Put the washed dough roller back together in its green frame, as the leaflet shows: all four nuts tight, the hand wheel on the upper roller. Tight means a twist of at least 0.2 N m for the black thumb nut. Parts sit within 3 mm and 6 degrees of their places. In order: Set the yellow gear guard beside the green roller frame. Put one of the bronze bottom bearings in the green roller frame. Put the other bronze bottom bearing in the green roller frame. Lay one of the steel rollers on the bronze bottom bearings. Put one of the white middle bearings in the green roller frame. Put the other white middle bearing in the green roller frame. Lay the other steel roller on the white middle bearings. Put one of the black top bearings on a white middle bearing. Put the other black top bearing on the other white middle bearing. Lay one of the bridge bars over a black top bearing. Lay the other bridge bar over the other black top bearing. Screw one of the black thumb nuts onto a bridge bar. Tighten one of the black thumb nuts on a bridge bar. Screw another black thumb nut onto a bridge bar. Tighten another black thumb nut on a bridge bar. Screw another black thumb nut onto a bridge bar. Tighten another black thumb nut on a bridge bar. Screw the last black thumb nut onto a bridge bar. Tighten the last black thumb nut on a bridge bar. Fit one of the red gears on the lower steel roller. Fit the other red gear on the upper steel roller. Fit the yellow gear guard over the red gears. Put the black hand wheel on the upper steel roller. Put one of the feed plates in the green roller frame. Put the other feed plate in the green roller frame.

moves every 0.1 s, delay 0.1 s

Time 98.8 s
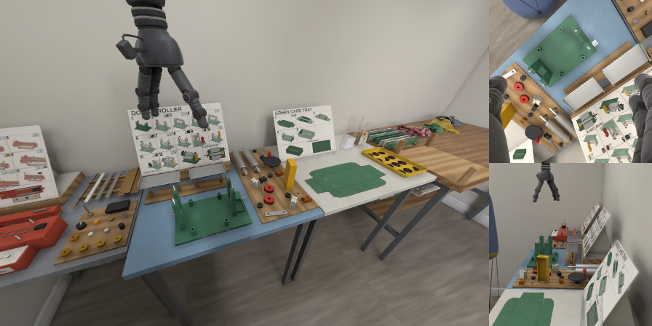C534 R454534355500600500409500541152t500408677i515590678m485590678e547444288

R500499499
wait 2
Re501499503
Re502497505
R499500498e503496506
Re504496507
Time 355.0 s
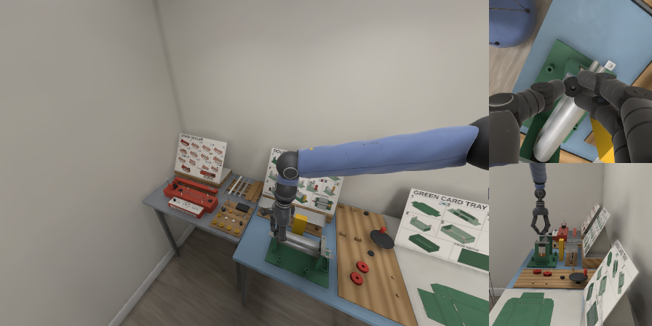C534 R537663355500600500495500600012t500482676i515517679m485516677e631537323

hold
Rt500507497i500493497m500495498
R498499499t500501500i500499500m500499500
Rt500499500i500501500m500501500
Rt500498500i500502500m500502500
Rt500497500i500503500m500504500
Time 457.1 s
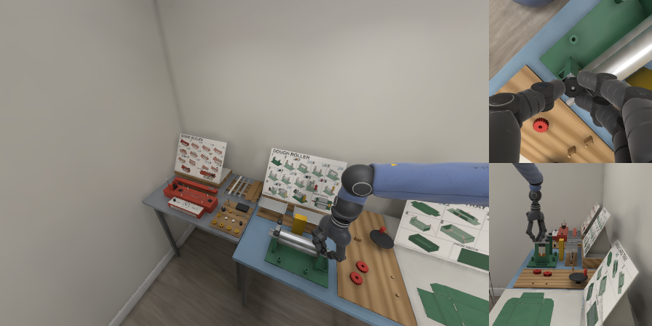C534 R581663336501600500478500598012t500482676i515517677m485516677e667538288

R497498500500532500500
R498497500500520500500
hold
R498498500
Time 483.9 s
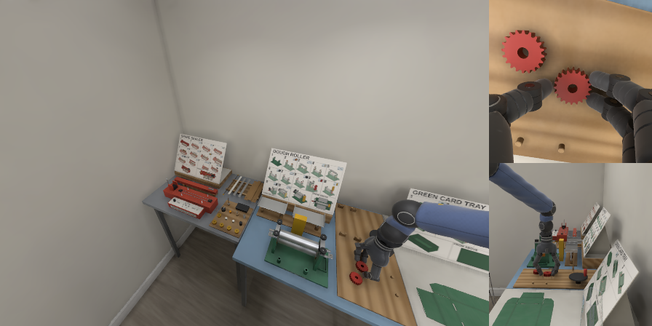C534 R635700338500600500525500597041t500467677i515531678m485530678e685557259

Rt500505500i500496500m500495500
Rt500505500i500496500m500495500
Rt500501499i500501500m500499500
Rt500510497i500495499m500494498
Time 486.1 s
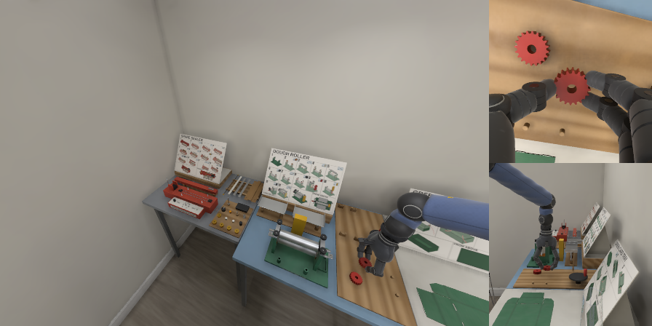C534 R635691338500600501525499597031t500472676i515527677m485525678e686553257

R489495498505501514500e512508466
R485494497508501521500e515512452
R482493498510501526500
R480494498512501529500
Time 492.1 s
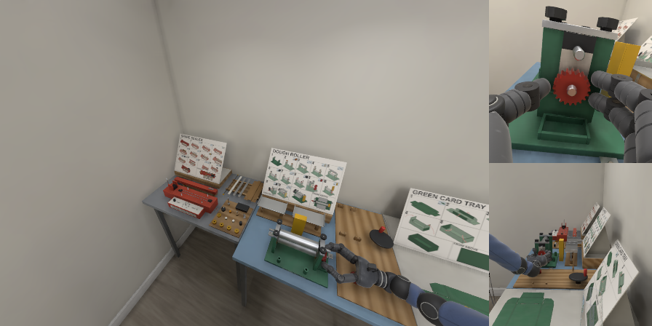C534 R591688341409500541541489591050t500463677i515536678m485536678e687604220

hold
R501499499
R510499495
R519497491499499499500
R521489490497498493500
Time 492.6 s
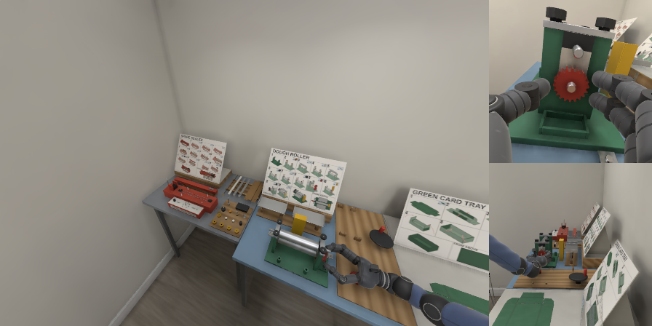C534 R595688340409501541541490591050t500463677i515536678m485536678e687604219

R518481491496498485500e512464483
R515482492494497479500e511463480
R512489492491495475500e508468486
R512492494491495473500e507468497
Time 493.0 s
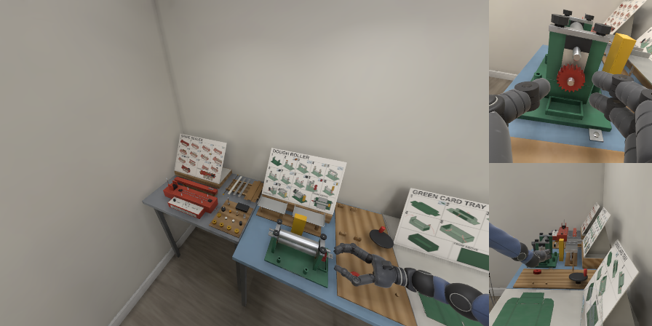C534 R602683336411524538536487593051t500463677i515536678m485536678e691591212

R511494494491495473500
R511495493490495472500
R511495493490495471500
R511495493490496470500
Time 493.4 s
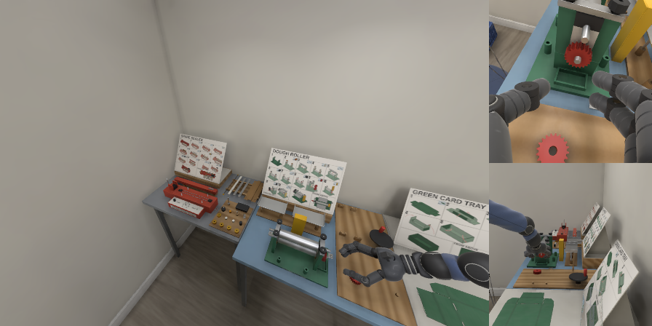C534 R609682333425561528526488596051t500463677i515536678m485536678e694578211

R511496493489496469500e500474532
R511496493489497469500e499474541
R510496494489497469500e496475550
R510499493489498469500e492480557
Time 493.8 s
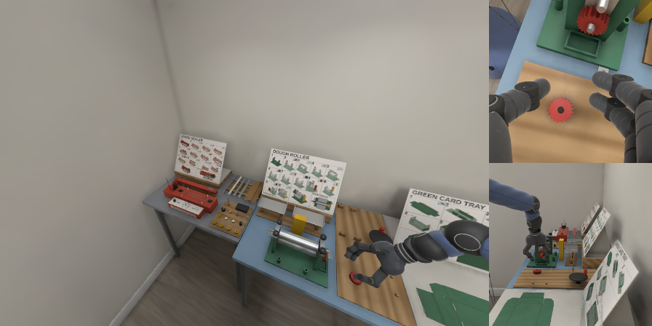C534 R616681329462592513517493598051t500463677i515536678m485536678e694564227

R510500494490499470500e488481563
R508506494491499474500e486489560
R505511496494499482500e489497547
R501510498496499490500
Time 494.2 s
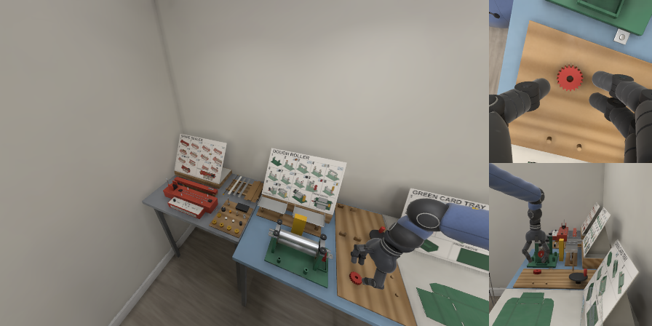C534 R621684327494600503514498599051t500463677i515536678m485536678e690561244

R500505498498500495500
hold
hold
hold
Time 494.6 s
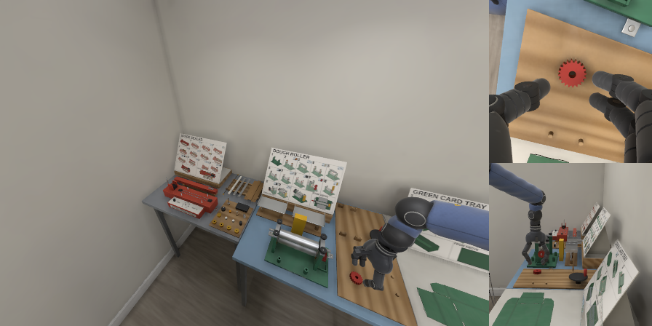C534 R622686326500600500514500599051t500463677i515536678m485536678e688559251

R498499501
hold
R498500501
hold
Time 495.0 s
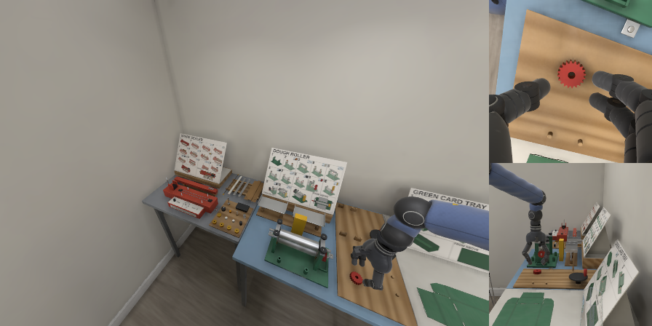C534 R622686326500600500514500599051t500463677i515536678m485536678e688559252

hold
hold
R499508499
R499518499
R500523499
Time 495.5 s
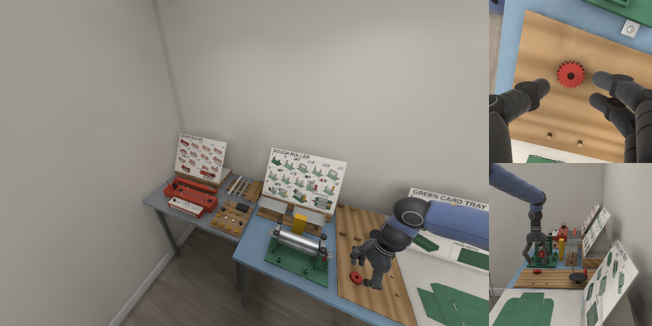C534 R622689327500600500514500599051t500463677i515536678m485536678e687562253

R500523499
R499518499
R499512499
R499505499
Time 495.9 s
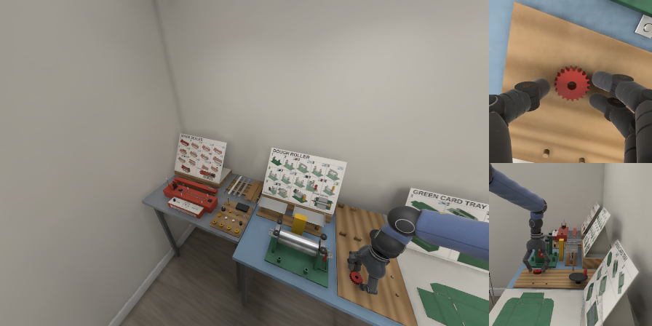C534 R622698326500600500514500599051t500463677i515536678m485536678e687566254

R498501498
Re500500499
R499500499500499500500
R499500500
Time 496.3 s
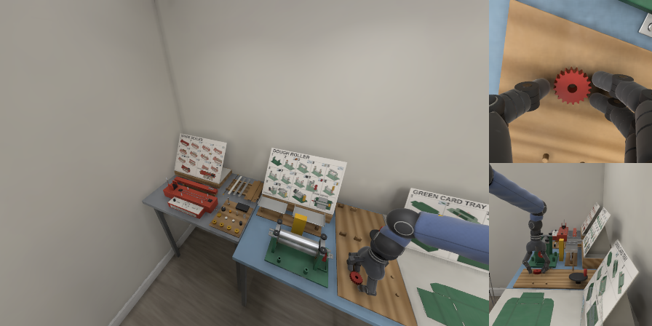C534 R622700326500600500514500599051t500463677i515536678m485536678e687567254

R499500499500500500500
Rt500504500i500496500m500496500
Rt500505500m500495500
Rt500505500i500495500
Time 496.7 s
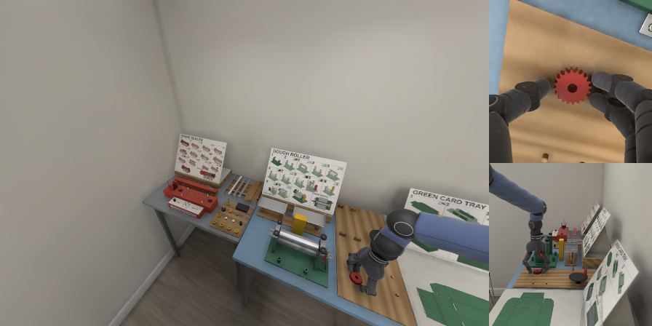C534 R622700326500600500514500599046t500465677i515533678m485534678e687567254

Rt500505500i500496500m500495500
R498500500t500505500i500496500m500495500
Rt500505500i500496500m500495500
Rt500505500i500496500m500495500
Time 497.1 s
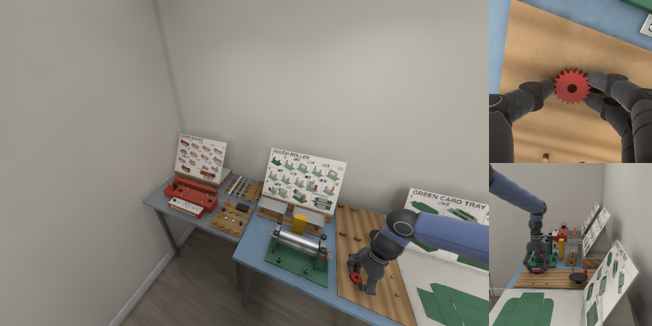C534 R622700326500600500514500599038t500469677i515529678m485529678e687567254

R499500500t500505500i500496500m500495500
Rt500501500i500501500m500495500
Rt500505498i500498499m500498499
Rt500514495i500491497m500492497
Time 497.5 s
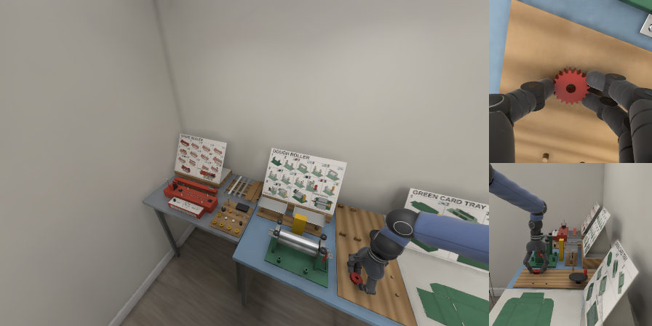C534 R622699326500600500514500599035t500469677i515528678m485525678e687567254

Rt500522492i500485495m500487495
Rt500523492i500483495m500484495
hold
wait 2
Rm500483495
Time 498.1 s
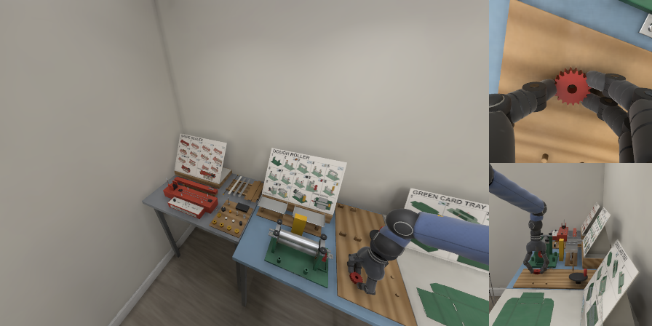C534 R622700326500600500514500599031t500473676i515527677m485525677e687568254

hold
R499498499
R499490499
R499482500
R498478500
R498479500e501489498
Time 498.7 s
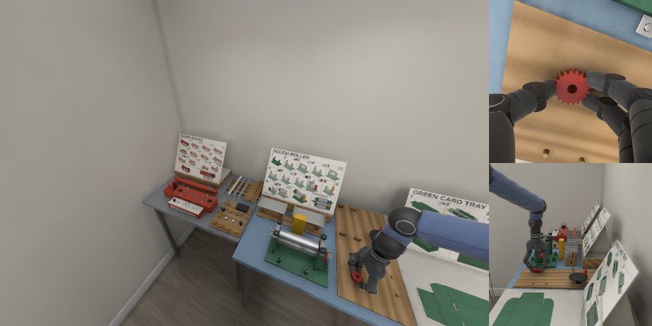C534 R622695326500600501514500599031t500473676i515527677m485525678e687565252

R498486500e500491500
hold
hold
hold
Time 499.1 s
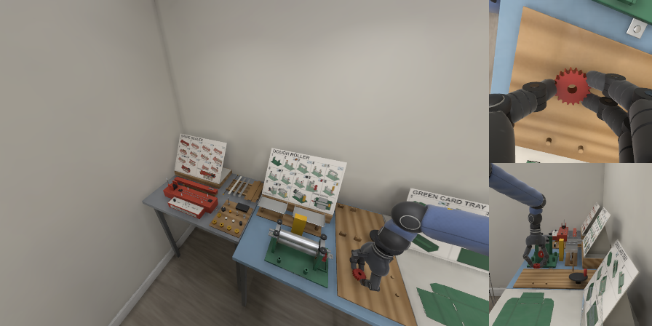C534 R622691326500600500514500599031t500473676i515527677m485525678e688562253

hold
hold
R499498499
R499497499
hold
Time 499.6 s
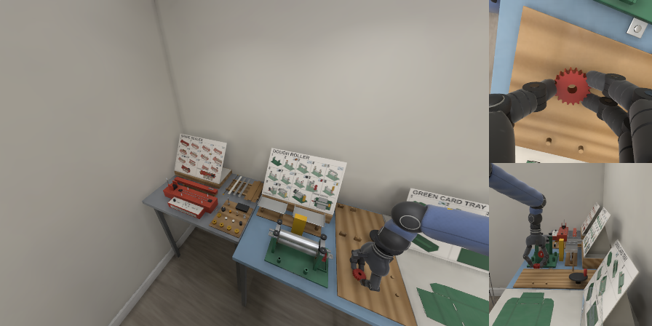C534 R622691326500600500514500599031t500473676i515527677m485525678e688562252

R499498499
R499499499
hold
R497497500500501504500
R495494502501502510500
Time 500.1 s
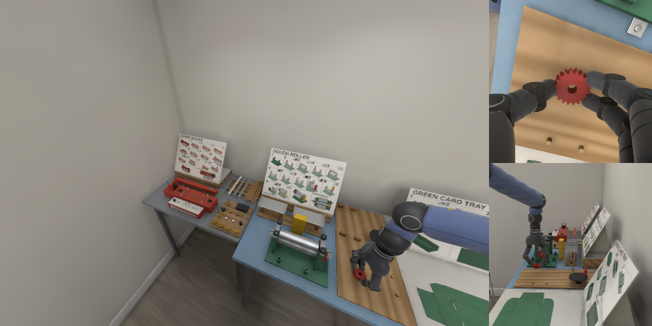C534 R621690326498600500514500599031t500473676i515527677m485525678e688562251

R493491504503504518500
R491488505504506525500
R490486505505506530500
R489486506507507531500e509515449
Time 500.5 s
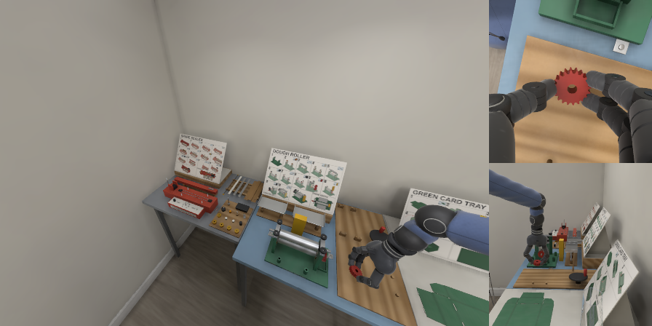C534 R618687328471596505520502598031t500473676i515527677m485525678e691565239

R488487507508507531500e506516454
R487487507508507531500
R488487506509507532500
R487488505510507531500t500520493i500483495m500483494
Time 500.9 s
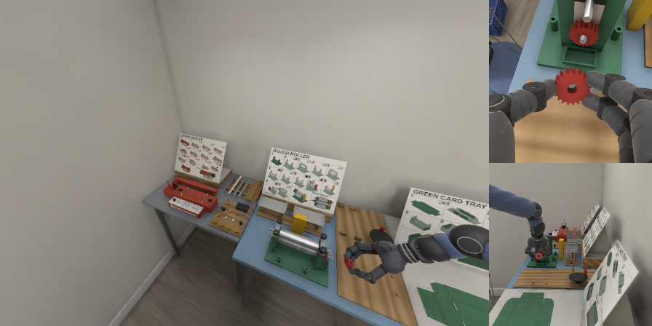C534 R611680332434573517529503596031t500473676i515527677m485525678e694571220

R488488504510507530500e497526471
R488489504510507528500e497522480
R488491504511506526500
R489494504510506523500
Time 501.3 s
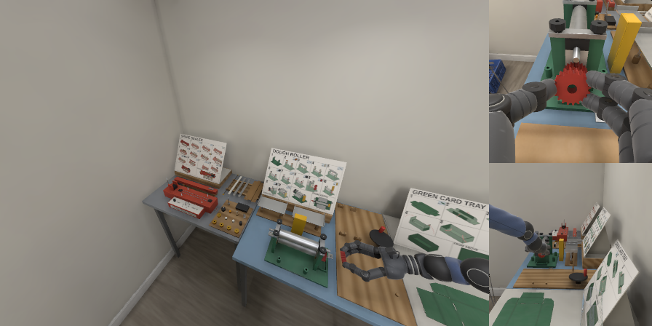C534 R606676335413538532536504593031t500473676i515527677m485525678e693580210

R489496503510506522500
R490499502509505519500
R492507501507504515500
R495509501504503510500
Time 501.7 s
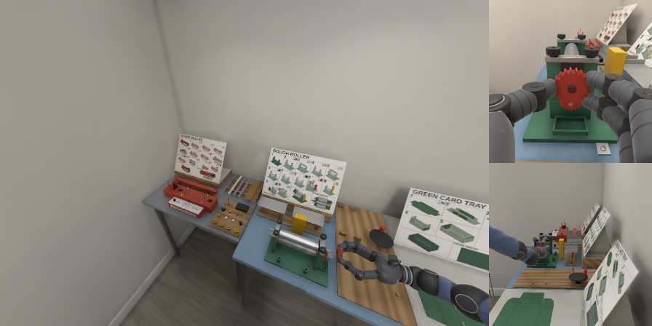C534 R601675337409505540541503591031t500472676i515527677m485525678e690597206

R497506500502502505500
hold
hold
hold
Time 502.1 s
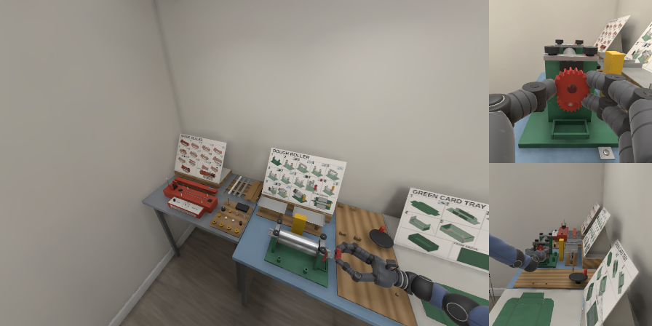C534 R601676337409501542542504591031t500472676i515527677m485525678e689600206

R495499501
R492499503
R491499504
R491498503
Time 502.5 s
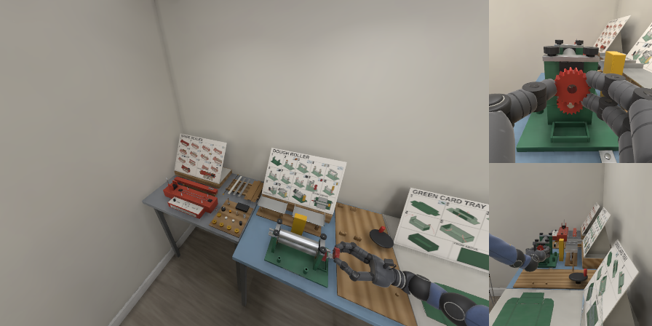C534 R599677338409501542542504591031t500473676i515527677m485525678e688601207

R492498502
R494498501
R494499501
R494499502
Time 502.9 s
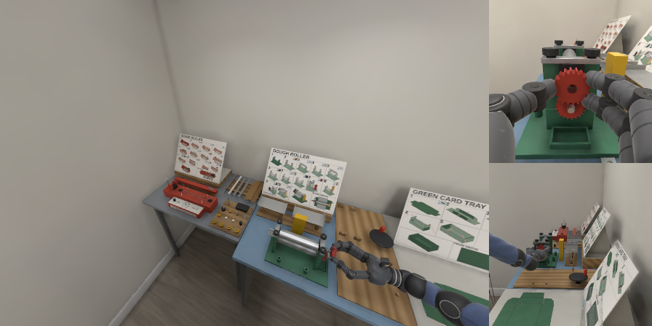C534 R597676339409501542542504591031t500472676i515527677m485525678e688602208

hold
hold
hold
R493499502e499501506
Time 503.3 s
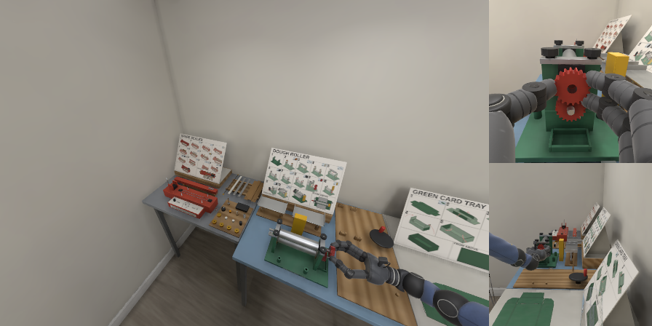C534 R596676339409501542542504591031t500472676i515527677m485525678e688603208

R488499504e499501508
R487498505
R490499503
R494499501
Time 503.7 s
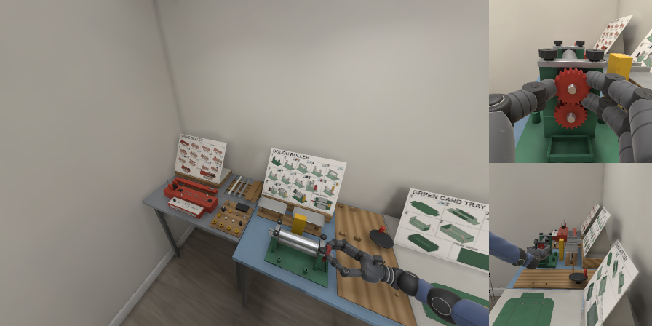C534 R592677341409500542542504591031t500473676i515527677m485525678e688603211

hold
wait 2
Rt500515496i500487496m500487496
Rt500505499i500495499m500495499
Rt500499500i500501500m500501500
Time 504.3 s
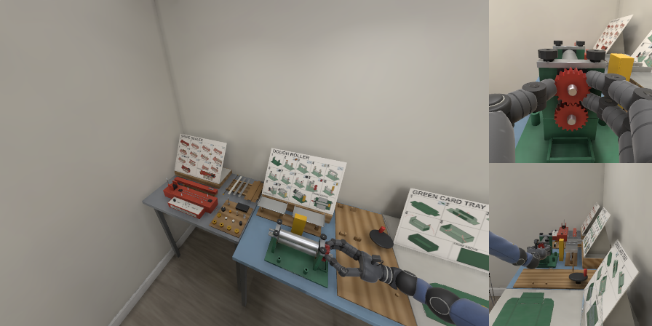C534 R591677341409501542542504591031t500472676i515527678m485525678e687604211

Rt500498499i500502500m500502500
Rt500497500i500503500m500503500
Rt500497500i500504500m500504500
Rt500489500i500513500m500515500
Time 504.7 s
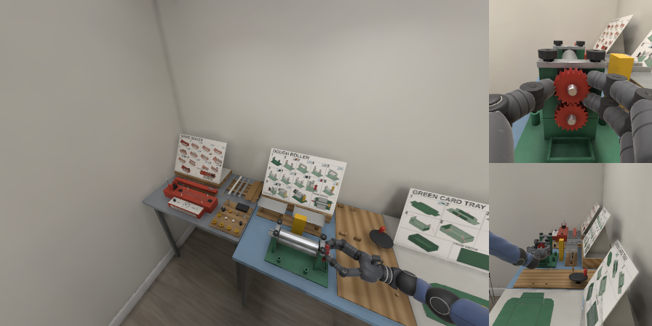C534 R591677341409501542542504591037t500469676i515530678m485528678e687604211

Rt500485500i500515500m500517500
hold
hold
hold
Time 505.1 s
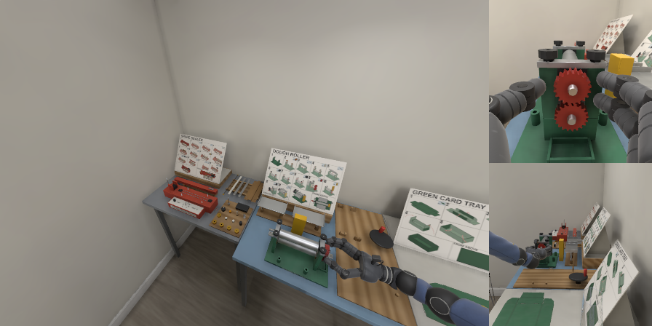C534 R591677341409501542542504591065t500456676i515543678m485543678e687604211

hold
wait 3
Re498506496
R498498500e496512492
Re495514490
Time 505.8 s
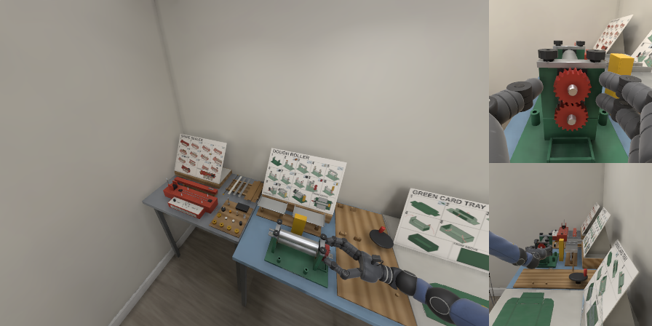C534 R591677341409501542542504591069t500454676i515545678m485545678e687605211

Re495514491
R499499500e495513491
Re494514491
Re494514491
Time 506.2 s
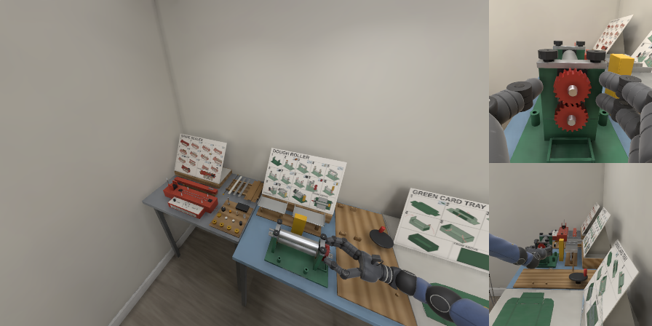C534 R591677341409501542542504591069t500454676i515545678m485545678e685610207

Re493516492
Re493515492
Re493514493
Re493515493
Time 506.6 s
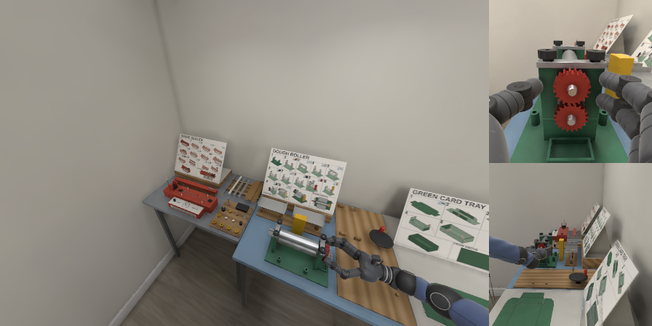C534 R591677341409500542542504591069t500454676i515545678m485545678e683616203

Re492516492
Re492515494
Re492515495
Re491516495
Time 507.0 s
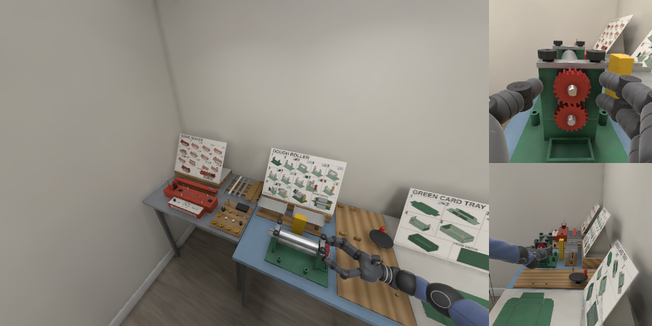C534 R591677341409500542542504591069t500454676i515545678m485545678e679624199

Re490517495
Re490517496
Re490517496
Re489517497
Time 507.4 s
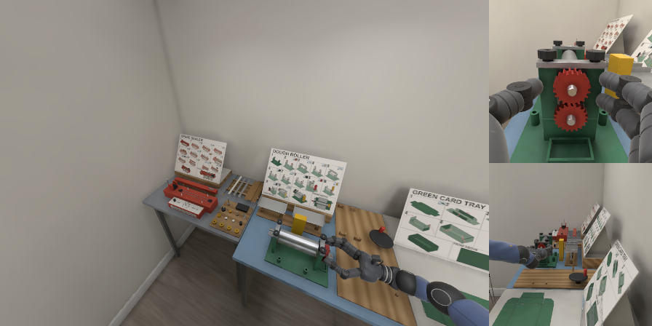C534 R591677341409500542542504591069t500454676i515545678m485545678e674631196

Re489517497
Re488518498
R498499500e487519499
Re487518499
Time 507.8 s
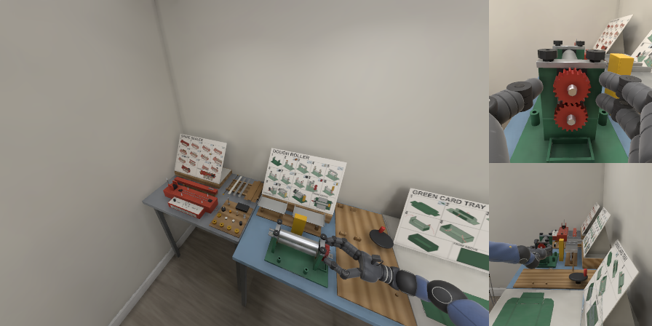C534 R591677341409500542542504591069t500454676i515545678m485545678e669639194

Re487519500
Re486519500
Re485519502
R499499500e485519502
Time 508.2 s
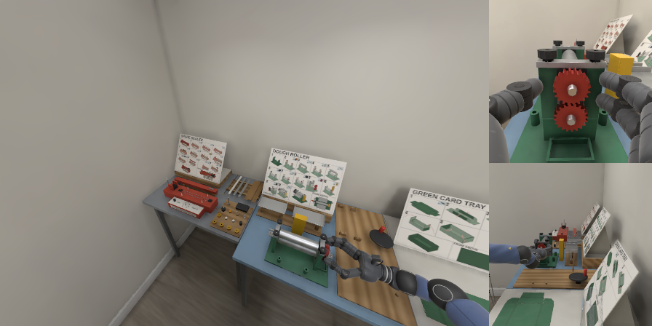C534 R591677341409500542542504591069t500454676i515545678m485545678e664645194

Re481523503
Re481522504
Re483519505
Re482519506
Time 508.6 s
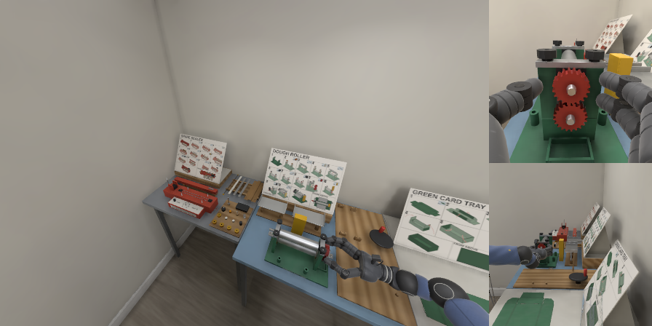C534 R591677341409500542542504591069t500454676i515545678m485545678e655656194

Re482519507
Re481518508
R505499497e489511505
R517498492e503498500
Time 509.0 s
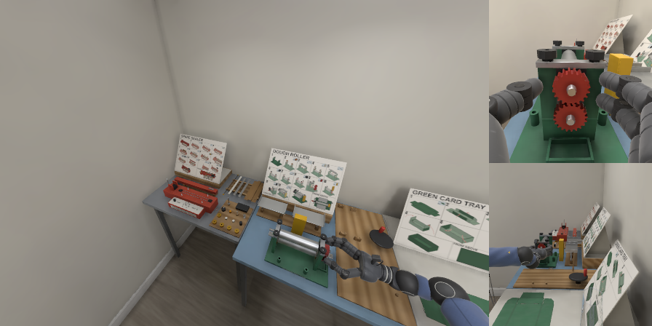C534 R591677341409500542542504591069t500454676i515545678m485545678e648662195

R520488490e511490496
R513471493e511490495
R505456497e508492497
R500447499502500499500e507494498
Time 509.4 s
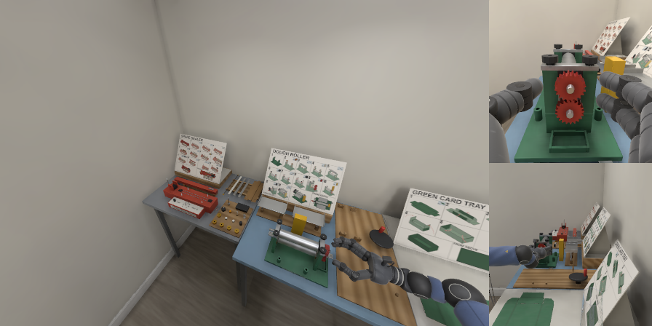C534 R598671338409500542542504591069t500454676i515545678m485545678e650660193

R497448502509502496500e503497496
R495454505519505493500
R493464506527507492500
R492475507531508493500
